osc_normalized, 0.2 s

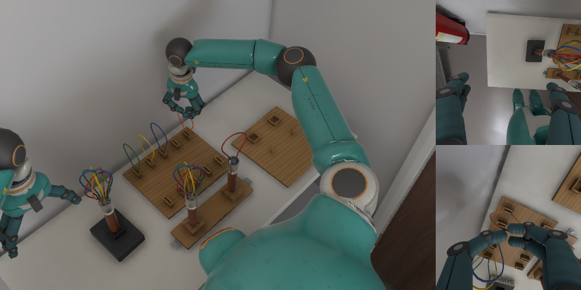R 586 -295 136, 1 0 -100, -90 -44 -1, 0, tips 0 -10 130, 12 7 131, -12 7 131. L 430 209 352, 2 1 -100, 0 -100 -1, 126, tips 0 75 145, 12 -74 147, -12 -74 147. Base. Camera -105 275 1155, 42 -43 -80, -72 -70 0

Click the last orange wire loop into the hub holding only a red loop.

[0.000, 0.000, 0.000, 0.000, 0.000, 0.000, 1.00, 0.000, 0.022, 0.001, 0.000, -0.009, 0.000, 0.000, 0.000, 0.000, 0.000, 0.000, 0.000, 0.000, 0.000, 0.000, -1.00, 0.000, 0.000, 0.000, 0.000, 0.000, 0.000, 0.000, 0.000, 0.000, 0.000, 0.000, 0.000]
